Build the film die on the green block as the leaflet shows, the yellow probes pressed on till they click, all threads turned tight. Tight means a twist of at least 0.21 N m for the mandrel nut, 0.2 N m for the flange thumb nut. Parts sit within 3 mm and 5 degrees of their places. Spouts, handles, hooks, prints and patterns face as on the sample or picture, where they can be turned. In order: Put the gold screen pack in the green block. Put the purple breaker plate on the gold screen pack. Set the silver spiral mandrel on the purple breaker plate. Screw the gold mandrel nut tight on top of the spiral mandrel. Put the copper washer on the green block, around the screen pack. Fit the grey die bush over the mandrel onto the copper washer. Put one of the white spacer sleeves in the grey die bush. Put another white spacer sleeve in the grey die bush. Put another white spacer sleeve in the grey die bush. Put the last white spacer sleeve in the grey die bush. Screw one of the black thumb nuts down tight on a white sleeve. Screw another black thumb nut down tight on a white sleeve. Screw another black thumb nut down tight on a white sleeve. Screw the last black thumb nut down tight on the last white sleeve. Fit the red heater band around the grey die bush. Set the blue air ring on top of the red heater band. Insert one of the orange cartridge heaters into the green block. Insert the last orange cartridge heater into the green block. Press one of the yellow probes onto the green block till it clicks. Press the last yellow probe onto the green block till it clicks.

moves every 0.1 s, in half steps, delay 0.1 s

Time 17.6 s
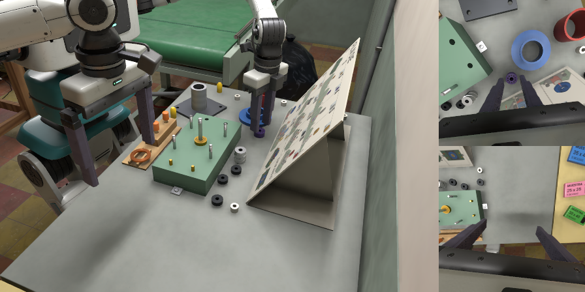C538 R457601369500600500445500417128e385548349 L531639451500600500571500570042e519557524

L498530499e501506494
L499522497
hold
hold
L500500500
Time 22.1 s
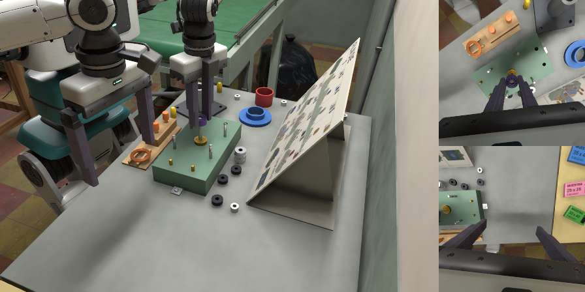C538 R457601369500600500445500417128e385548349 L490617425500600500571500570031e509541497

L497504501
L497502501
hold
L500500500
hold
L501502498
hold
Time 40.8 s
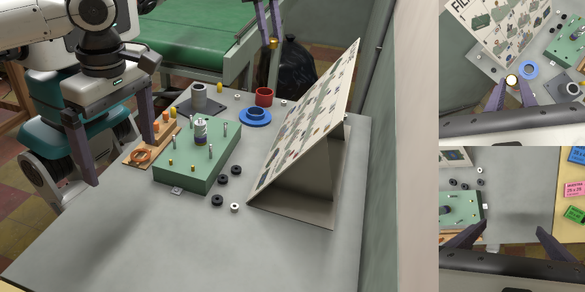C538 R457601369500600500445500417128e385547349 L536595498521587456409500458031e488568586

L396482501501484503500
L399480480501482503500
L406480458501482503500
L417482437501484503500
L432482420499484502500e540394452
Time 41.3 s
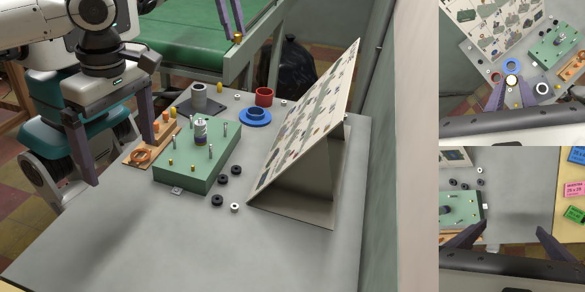C538 R457601369500600500445500417128e385547349 L510590490528588461418501443031e490563585

L444482409499484502500
L454484403499486502500
L463486397499488502500
L469486394499488502500e516388383
L472488390499488502500e506400377
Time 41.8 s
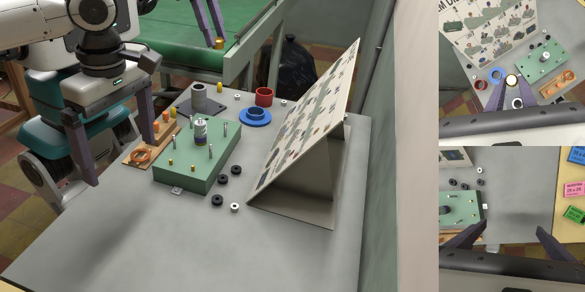C538 R457601369500600500445500417128e385547349 L499586465533588466427501432031e498530560

L472488390499488502500e498418374
L473496392499490502500e494436374
L473508392497490501500e488452375
L474530399497490501500e487470377
L477554408497490501500e489488382
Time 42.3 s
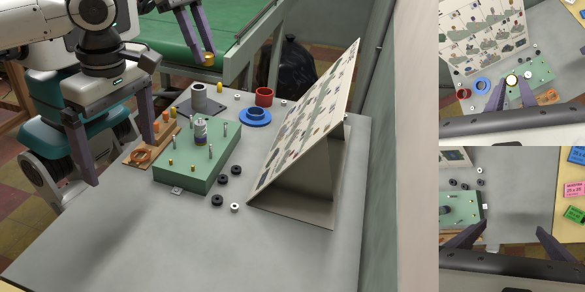C538 R457601369500600500445500417128e385547349 L492588435537588470436501423031e496513526

L482576427499492502500e493504397
L487592449499496502500e500516413
L491590469499498502500e505520435
L493574484
L496548495
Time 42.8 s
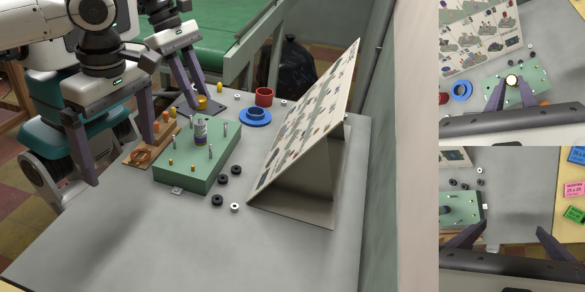C538 R457601369500600500445500417128e385547349 L490608425538588471439500421031e496516505

L498522499
hold
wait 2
L498502499
L498504499
L500506500
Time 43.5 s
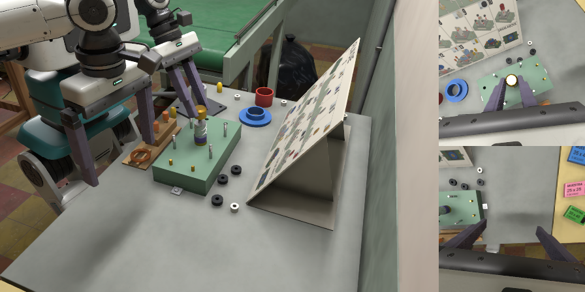C538 R457601369500600500445500417128e385547349 L489611425538588471438500421031e496518503

L500508500
L500508500
L499510502
L499510502
L500510500
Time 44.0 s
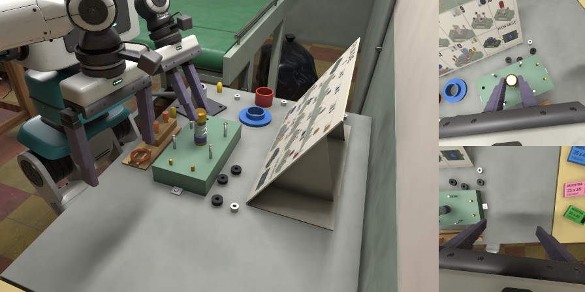C538 R457601369500600500445500417128e385547349 L489614425538588471438500421031e497519502

hold
hold
L500502500499500502510
L500502500499500502509
hold
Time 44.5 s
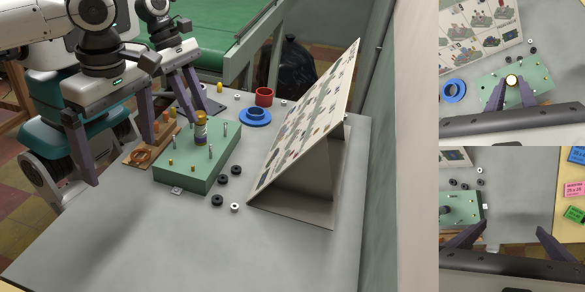C538 R457601369500600500445500417128e385547349 L490615425538588471438500421031e497519502

hold
hold
L500500500504498505500
L500502500510496511500
L501502498514494518500
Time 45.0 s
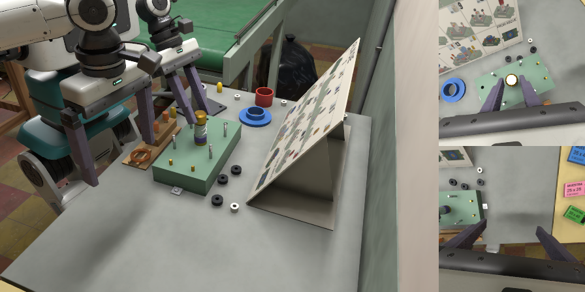C538 R457601369500600500445500417128e385547349 L489615425535590473439500421040e498520502

L500502500517492525500
L502502501519492526500
L500500500519492526500
L498500499518492528500
L498500499516494527500
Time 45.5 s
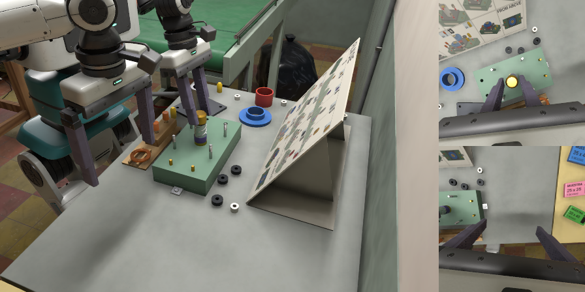C538 R457601369500600500445500417128e385547349 L489615425512599492446500416040e503528499

L500500500512494522500
L499500502509488515500
L500500500505454508500e491492492
L500500500502416501500
L500498500500398500500
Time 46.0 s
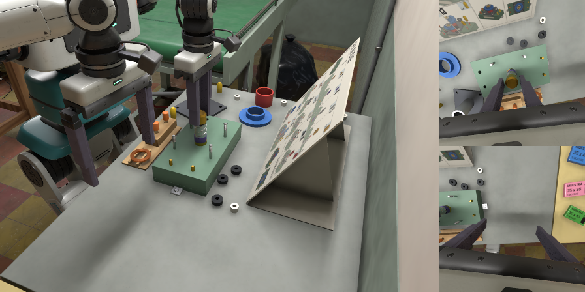C538 R457601369500600500445500417128e385547349 L489615425500600500469500405040e503529496

L500500500500396500500
L500500500500396500500
L500500500500404500500
L500500500500440500500
L500500500500478500500
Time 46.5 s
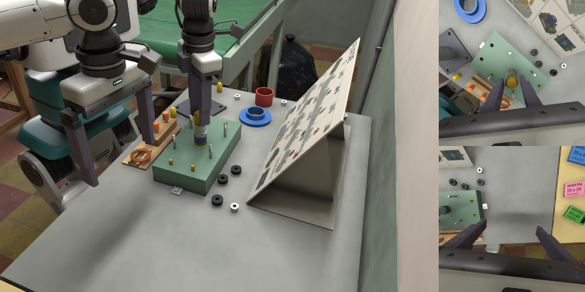C538 R457601369500600500445500417128e385547349 L489615425500600500557500418040e498523496

hold
hold
L500500500500500500460
hold
hold
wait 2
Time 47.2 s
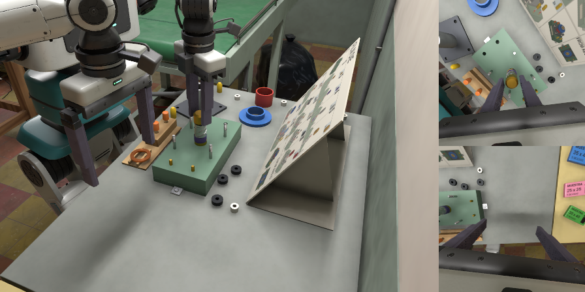C538 R457601369500600500445500417128e385547349 L489615425500600500560500420031e498523496

hold
L500500500500508500500
L500500500500546500500
L500500500500586500500
L500500500500604500500
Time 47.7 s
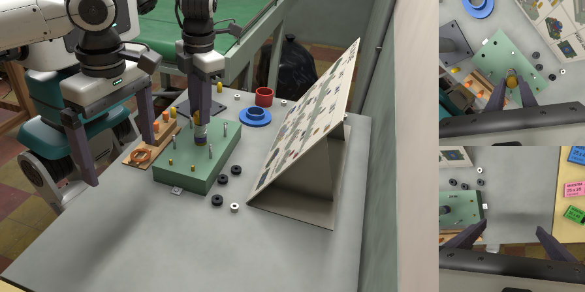C538 R457601369500600500445500417128e385547349 L489615425500600500540500408031e500526496

L500500500500608500500e518522504
L500500500500608500500
L500500500500608500500
L500500500500608500500
L500500500500608500500
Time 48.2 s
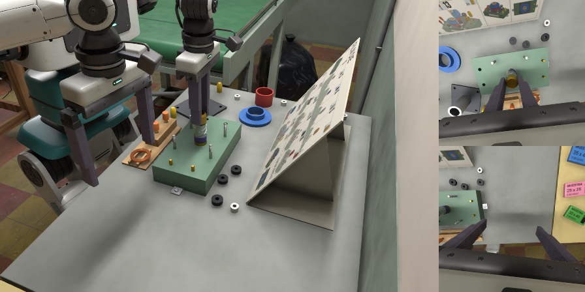C538 R457601369500600500445500417128e385547349 L489615425500600500436500423031e505533497

L500500500500608500500
L500500500498608499500e511520502
L500500500500608500500
L500500500500608500500
L500500500500608500500
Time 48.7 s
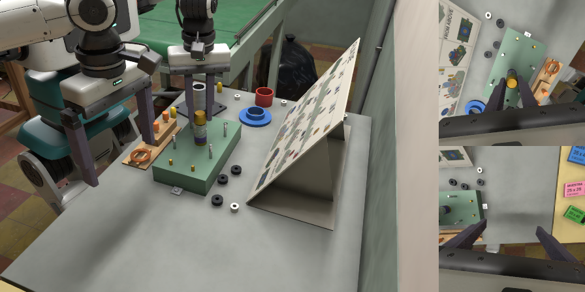C538 R457601369500600500445500417128e385547349 L489615425500600500400500504031e509540497

L500500500500608500500
L500500500500608500500e507516500
L500500500500608500500
L500500500500606500500
L500500500500608500500
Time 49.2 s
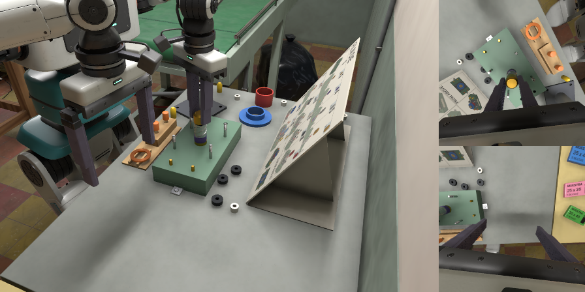C538 R457601369500600500445500417128e385547349 L489615425500600500450500587031e511545497

L500500500500608500500
L500500500500608500500e503510499
L500500500500608500500
L500500500500608500500
L500500500500608500500
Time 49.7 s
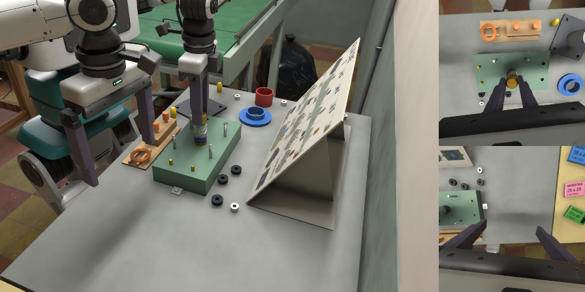C538 R457601369500600500445500417128e385547349 L489615425500600500547500588031e512550496

L500500500500608500500
L500500500500608500500
L500500500500600500500e502506501
L500500500500562500500
L500500500500522500500
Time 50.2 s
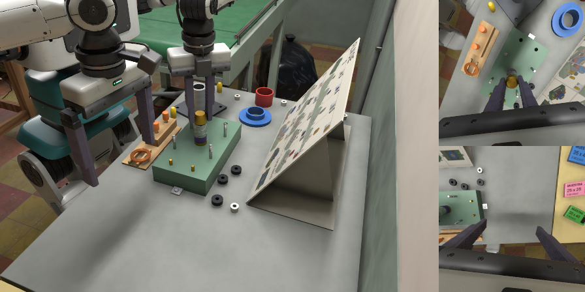C538 R457601369500600500445500417128e385547349 L489615425500600500599500511031e513552496

L500500500500504500500
hold
L500500500500500500510
L500500500500500500509
hold
hold
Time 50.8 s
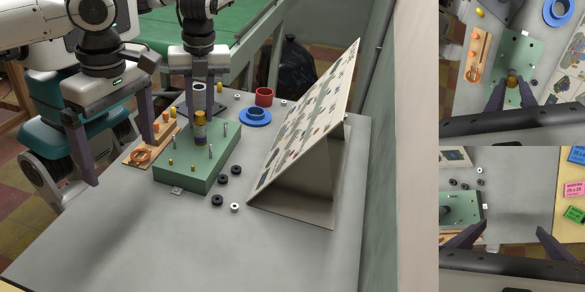C538 R457601369500600500445500417128e385547349 L489615425500600500600500509041e513552496

L500500500500492500500
L500500500500454500500
L500500500500414500500
L499500502500394500500
L500500500500390500500
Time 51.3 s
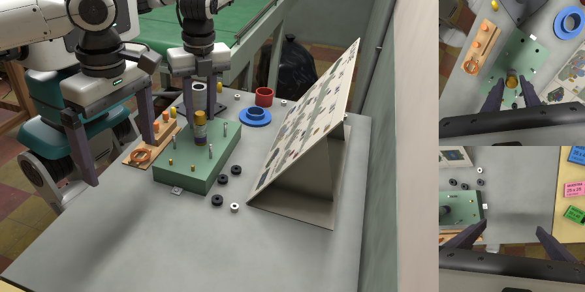C538 R457601369500600500445500417128e385547349 L489615425500600500587500550040e512551496

L500500500500390500500
L500500500500390500500e495478504
L500500500499388502500
L500498500500388500500
L500500500500390500500
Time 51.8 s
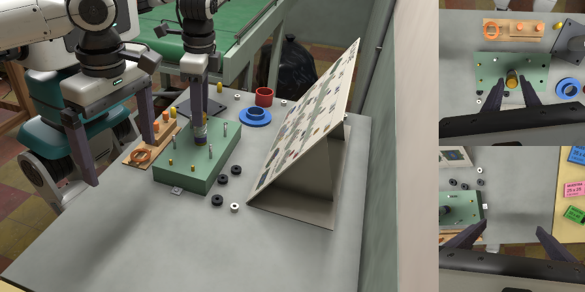C538 R457601369500600500445500417128e385547349 L489615425500600500501500600040e511547497

L500500500500390500500
L500500500499390502500e493480503
L500500500500390500500
L500498500500390500500
L500498500500390500500
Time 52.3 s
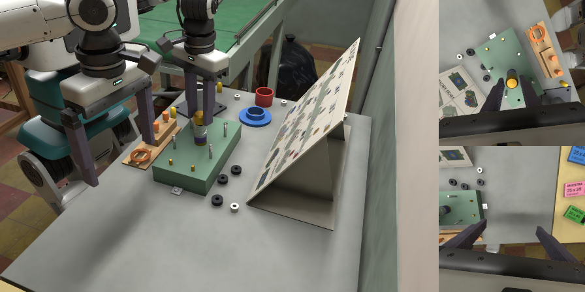C538 R457601369500600500445500417128e385547349 L489615425500600500414500552040e509541497

L500500500500390500500
L498500499500390500500e488472500
L500500500500390500500
L500500500500390500500
L500500500500390500500
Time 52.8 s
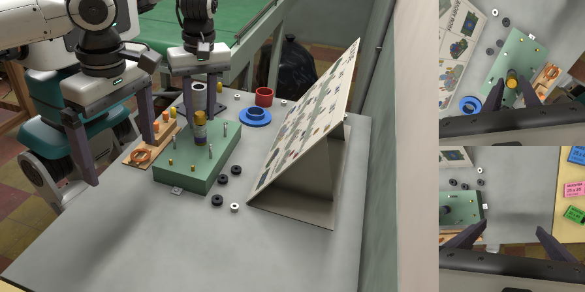C538 R457601369500600500445500417128e385547349 L489615425500600500412500453040e507535497

L500500500500390500500
L500500500500390500500e480470497
L500500500500390500500
L500498500500390500500
L499500502500390500500
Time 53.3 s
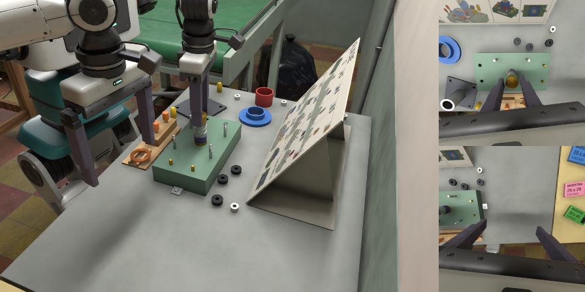C538 R457601369500600500445500417128e385547349 L489615425500600500496500400040e502528497

L500500500500390500500
L500500500500396500500
L500500500500436500500
L500500500502478501500
hold
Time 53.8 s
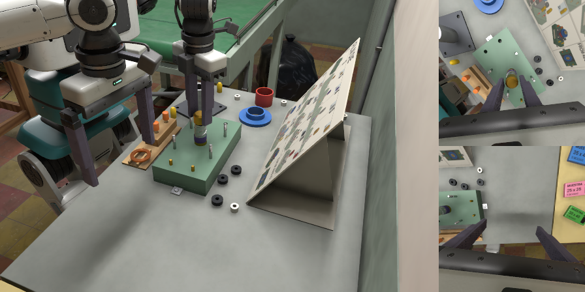C538 R457601369500600500445500417128e385547349 L489615425500600500569500428040e498523495

L500500500500500500500
hold
hold
L500500500500500500460
hold
hold
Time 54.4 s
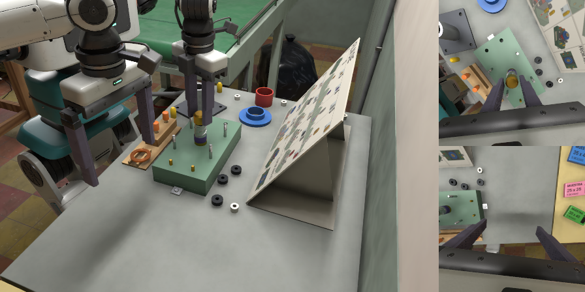C538 R457601369500600500445500417128e385547349 L489615425500600500569500428040e498523495

hold
L500500500500508500500
L500500500500546500500
L500500500500588500500
L500500500500606500500e520524505
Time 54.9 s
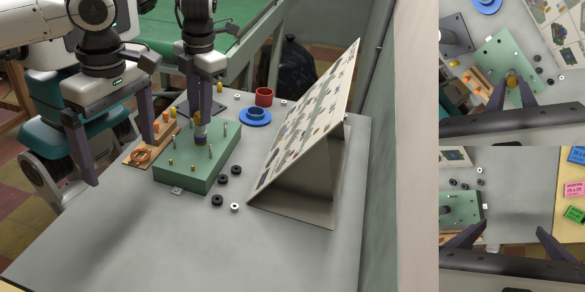C538 R457601369500600500445500417128e385547349 L489615425500600500551500414031e500526496

L500500500500610500500
L500500500500610500500
L500500500500610500500
L500500500500610500500
L500500500500610500500
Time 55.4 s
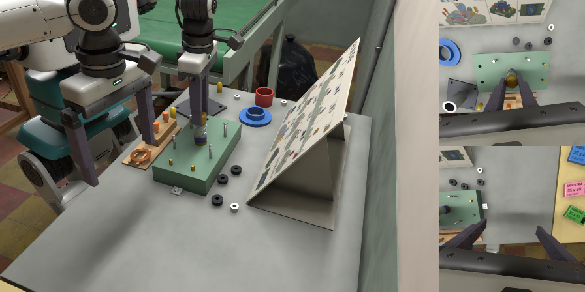C538 R457601369500600500445500417128e385547349 L489615425500600500443500418031e505533497

L500500500500610500500e512522503
L500500500500610500500
L500500500500612500500
L500500500500612500500
L500500500500610500500e509518501
